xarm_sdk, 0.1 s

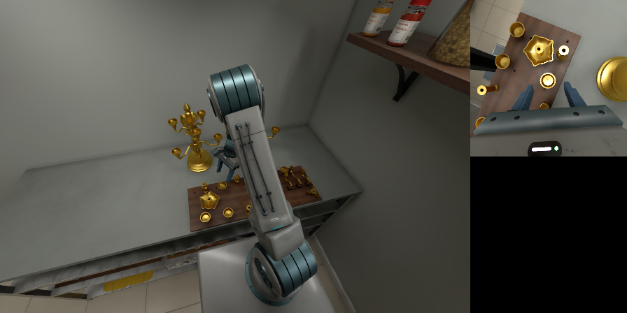R 479 68 117, -17 33 -93, 89 46 0, 62. Base. Camera 0 131 784, 65 -16 -75, -24 -97 0
arm.set_servo_cartesian([478.9, 68.4, 116.7, -179.9, -21.7, 117.4])
arm.set_gripper_position(480)
base.move(0.0, 0.0, 0.0)

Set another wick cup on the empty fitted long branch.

arm.set_servo_cartesian([470.3, 79.5, 89.7, -179.8, -20.6, 102.9])
